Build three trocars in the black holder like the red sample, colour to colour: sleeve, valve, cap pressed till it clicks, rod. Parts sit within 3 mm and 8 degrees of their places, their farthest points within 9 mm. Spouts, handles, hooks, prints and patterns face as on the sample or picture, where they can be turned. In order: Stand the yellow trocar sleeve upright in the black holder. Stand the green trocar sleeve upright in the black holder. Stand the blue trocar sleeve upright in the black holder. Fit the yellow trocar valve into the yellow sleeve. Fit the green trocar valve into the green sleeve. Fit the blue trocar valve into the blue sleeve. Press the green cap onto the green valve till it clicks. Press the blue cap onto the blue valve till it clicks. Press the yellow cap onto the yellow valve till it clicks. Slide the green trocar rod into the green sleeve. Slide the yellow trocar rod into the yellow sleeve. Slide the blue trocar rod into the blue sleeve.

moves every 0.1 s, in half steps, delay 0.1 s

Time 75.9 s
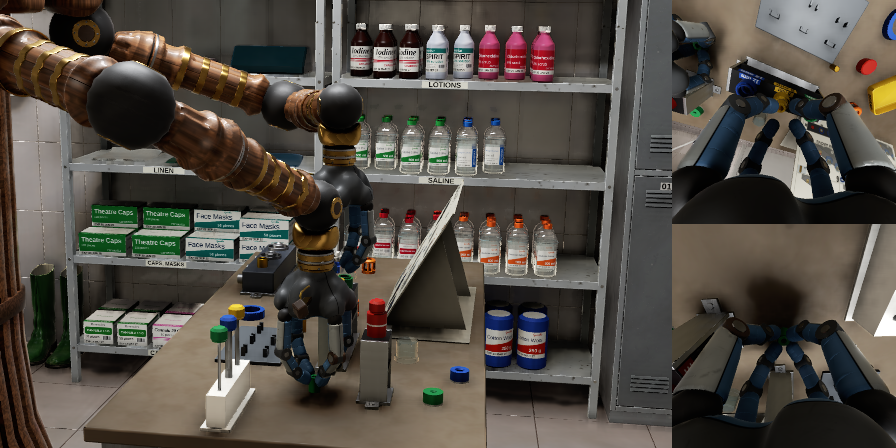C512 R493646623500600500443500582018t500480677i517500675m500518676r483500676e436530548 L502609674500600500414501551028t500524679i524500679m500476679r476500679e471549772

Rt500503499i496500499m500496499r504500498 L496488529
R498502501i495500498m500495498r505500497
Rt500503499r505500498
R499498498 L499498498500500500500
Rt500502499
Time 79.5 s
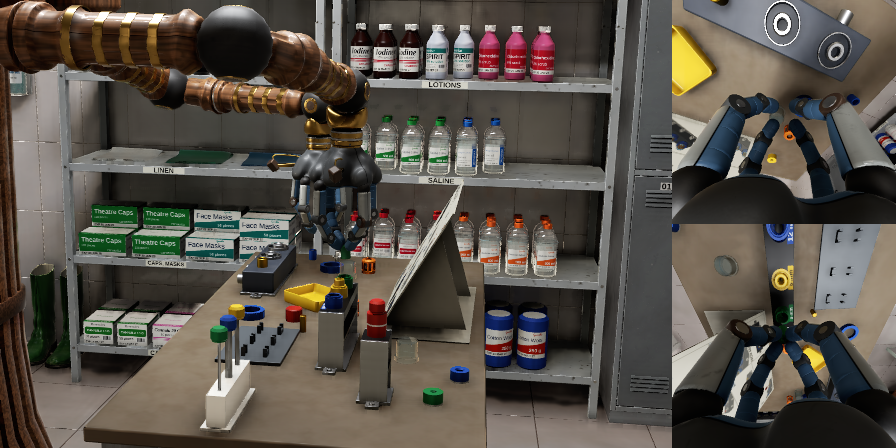C512 R505605690500600500443500582014t500483677i516500676m500515676r484501677e463512597 L490622803500600499414501551028t500524679i524500679m500476679r476500679e392545846

Rr503500499 L489516600e474496506
L489518600e477494506
Ri497500499 L487520598
L488526587
L491532572
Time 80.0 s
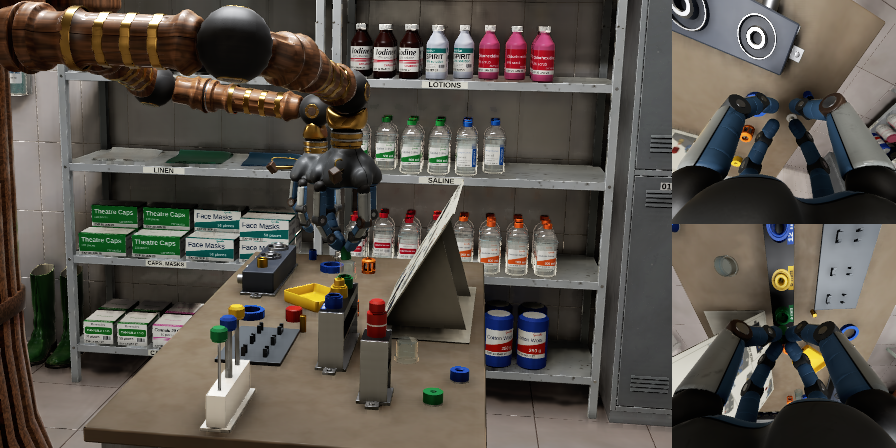C512 R505605690500600500443500582013t500483677i516500676m500515676r484501677e463512597 L486628835500600499414500551028t500524679i524500679m500476679r476500679e383544848

Rr504499498 L494532543
L497528515
L498518501
hold
Ri496500498r503499499
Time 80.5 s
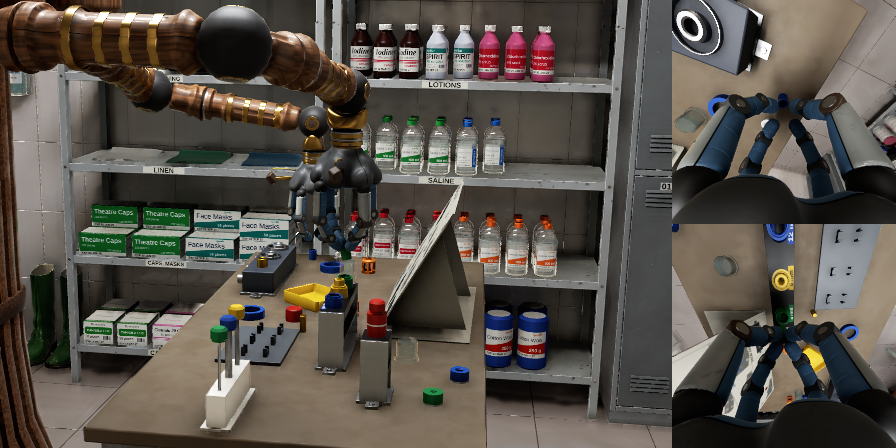C512 R505605690500600500443500582012t500483677i516500677m500514676r484501677e462512596 L486636846500600499414500551028t500524679i524500679m500476679r476500679e382547847

hold
hold
hold
hold
R497498497 L499496496
